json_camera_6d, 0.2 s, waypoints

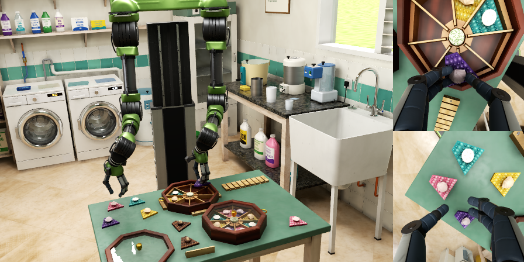R -359 273 1775, 4 94 33, 92 9 -38, 35, tips 0 -27 145, 12 25 147, -12 25 147. L 21 230 1901, 3 97 24, -52 -19 83, 21, tips 0 20 145, 12 -19 147, -12 -18 146. Base. Camera 1747, -4 -94 -33
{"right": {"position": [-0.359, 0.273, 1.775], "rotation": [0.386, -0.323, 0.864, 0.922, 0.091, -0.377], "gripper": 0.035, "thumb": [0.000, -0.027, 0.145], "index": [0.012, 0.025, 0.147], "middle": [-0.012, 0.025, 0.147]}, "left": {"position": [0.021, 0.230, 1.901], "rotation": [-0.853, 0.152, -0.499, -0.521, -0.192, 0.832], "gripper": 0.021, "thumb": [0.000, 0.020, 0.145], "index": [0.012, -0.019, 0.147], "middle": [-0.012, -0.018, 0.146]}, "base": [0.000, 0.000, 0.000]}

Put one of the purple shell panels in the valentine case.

{"right": {"position": [-0.358, 0.273, 1.775], "rotation": [0.388, -0.318, 0.865, 0.921, 0.092, -0.379], "gripper": 0.035, "thumb": [0.000, -0.027, 0.145], "index": [0.012, 0.026, 0.147], "middle": [-0.012, 0.026, 0.147]}, "left": {"position": [0.000, 0.238, 1.930], "rotation": [-0.742, 0.246, -0.624, -0.670, -0.221, 0.709], "gripper": 0.007, "thumb": [0.000, 0.014, 0.143], "index": [0.012, -0.014, 0.146], "middle": [-0.012, -0.014, 0.145]}, "base": [0.000, 0.000, 0.000]}
